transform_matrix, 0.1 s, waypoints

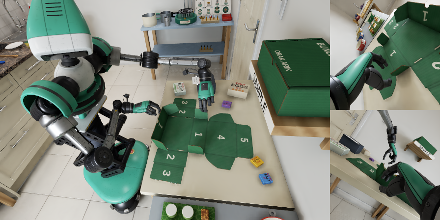R 393 86 44, 65 13 -75, 74 12 66, 20, tips 15 29 125, 24 64 126, 7 64 126, -10 40 66, -22 39 59. L 666 102 98, 18 0 -98, 4 100 1, 40, tips 15 -19 124, 24 -74 125, 6 -74 125, -10 -40 66, -22 -39 60. Base. Camera 681 -636 784, -23 69 -69, 97 20 -11
right matrix: -0.172 0.743 0.647 0.393 0.985 0.119 0.125 0.086 0.016 0.659 -0.752 0.044; gripper: 0.020; thumb: 0.015 0.029 0.125; index: 0.024 0.064 0.126; middle: 0.007 0.064 0.126; ring: -0.010 0.040 0.066; little: -0.022 0.039 0.059
left matrix: -0.983 0.043 0.177 0.666 0.044 0.999 0.002 0.102 -0.177 0.010 -0.984 0.098; gripper: 0.040; thumb: 0.015 -0.019 0.124; index: 0.024 -0.074 0.125; middle: 0.006 -0.074 0.125; ring: -0.010 -0.040 0.066; little: -0.022 -0.039 0.060
base: 0.000 0.000 0.000

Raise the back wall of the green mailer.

right matrix: -0.174 0.736 0.654 0.394 0.985 0.120 0.127 0.086 0.015 0.666 -0.746 0.041; gripper: 0.021; index: 0.025 0.064 0.126; middle: 0.006 0.064 0.125; little: -0.021 0.040 0.058
left matrix: -0.983 0.043 0.177 0.666 0.044 0.999 0.002 0.102 -0.177 0.010 -0.984 0.099; gripper: 0.041; ring: -0.010 -0.041 0.066; little: -0.021 -0.039 0.060
